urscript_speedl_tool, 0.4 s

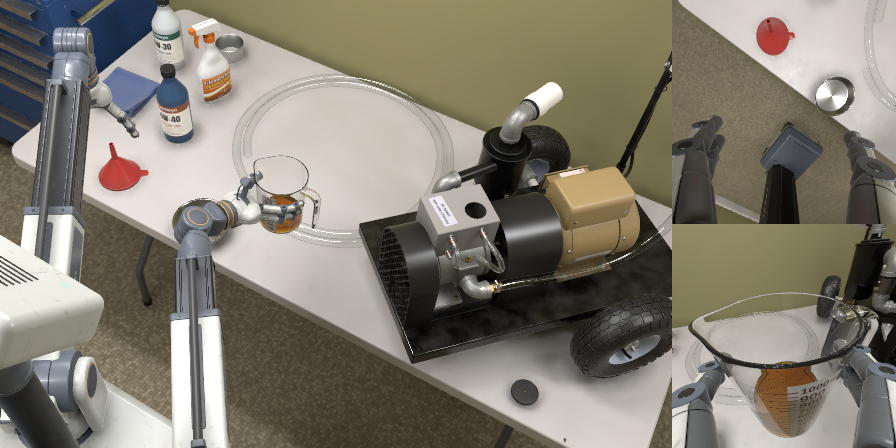R -86 1263 1079, 64 34 68, 73 1 -69, 112, tips 0 -68 146, 12 62 147, -12 61 147. L -486 1198 1190, 0 100 0, 100 0 4, 126, tips 0 75 145, 12 -74 147, -12 -74 147. Camera 1554, 3 79 62, 100 -4 0

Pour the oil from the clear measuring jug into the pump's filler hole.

speedl(in_tool([0.183, 0.116, -0.041, -0.10, 0.00, 0.03]), a=5) # right
rq_move(58) # right
set_thumb([0.000, 0.000, 0.000]) # right
set_index([0.000, 0.000, 0.000]) # right
set_middle([0.000, 0.000, 0.000]) # right
speedl(in_tool([0.000, 0.000, 0.000, 0.00, 0.00, 0.00]), a=5) # left
rq_move(0) # left
set_thumb([0.000, 0.000, 0.000]) # left
set_index([0.000, 0.000, 0.000]) # left
set_middle([0.000, 0.000, 0.000]) # left
